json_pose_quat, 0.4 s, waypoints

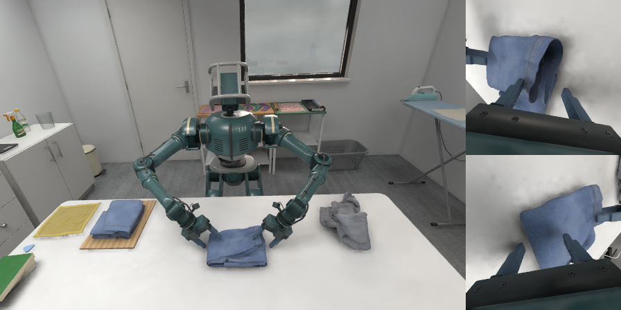R 527 -88 40, -1 59 -81, 0 81 59, 76. L 530 130 37, -1 -57 -82, 0 82 -57, 76. Base. Camera 1217 40 803, -89 -3 -46, -1 100 -4
{"right": {"position": [0.527, -0.088, 0.040], "rotation": [0.008, 0.000, -0.951, -0.308], "gripper": 0.076}, "left": {"position": [0.530, 0.130, 0.037], "rotation": [0.004, -0.002, -0.954, 0.299], "gripper": 0.076}, "base": [0.000, 0.000, 0.000]}

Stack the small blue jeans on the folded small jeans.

{"right": {"position": [0.527, -0.084, 0.036], "gripper": 0.070}, "left": {"position": [0.531, 0.126, 0.034], "rotation": [0.003, -0.002, -0.954, 0.299], "gripper": 0.070}}
